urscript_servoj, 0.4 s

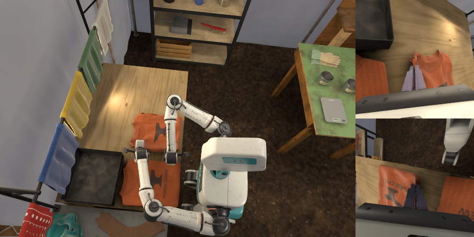R joints 105 22 -110 125 97 -100 96, 313 -188 853, 2 -50 -87, -5 86 -50, 4. L joints 95 0 -106 73 -88 44 83, 539 -179 850, 26 -49 -83, 5 -85 52, 5. Torso joints 283. Base. Camera 296 331 2304, 1 -46 -89, -99 -12 6
servoj([1.8343, 0.3862, -1.9247, 2.1799, 1.6982, -1.7487, 1.6831]) # right
rq_move(246) # right
servoj([1.6636, -0.0086, -1.8425, 1.2713, -1.5349, 0.7613, 1.4411]) # left
rq_move(246) # left
set_torso([0.283])
set_base([0.000, 0.000, 0.0000])

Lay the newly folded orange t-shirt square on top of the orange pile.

servoj([1.8680, 0.2974, -1.9935, 2.1441, 1.7276, -1.7142, 1.7077]) # right
rq_move(255) # right
servoj([1.6071, 0.0699, -1.8536, 1.3407, -1.5942, 0.6256, 1.4662]) # left
rq_move(255) # left
set_torso([0.282])
set_base([0.000, 0.000, -0.0004])
